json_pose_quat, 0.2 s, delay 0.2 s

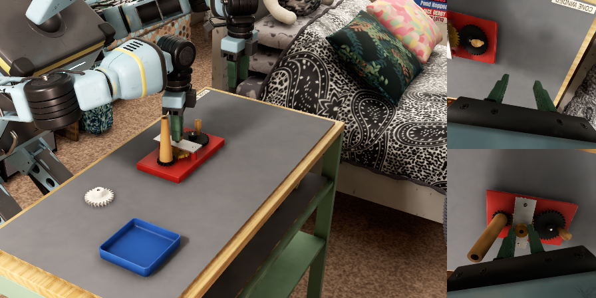R 520 24 889, 0 0 -100, -37 93 0, 25. L 566 248 960, -1 0 -100, 3 100 0, 51. Base. Camera 1229 -1043 1592, -41 76 -50, 87 49 2
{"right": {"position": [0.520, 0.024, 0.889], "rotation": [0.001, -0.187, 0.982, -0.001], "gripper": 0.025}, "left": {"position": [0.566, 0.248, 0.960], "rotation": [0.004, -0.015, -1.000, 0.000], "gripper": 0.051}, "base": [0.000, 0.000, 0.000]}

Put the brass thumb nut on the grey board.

{"right": {"position": [0.519, 0.024, 0.892], "rotation": [-0.001, -0.466, 0.885, 0.000], "gripper": 0.000}, "left": {"position": [0.565, 0.248, 0.960]}}
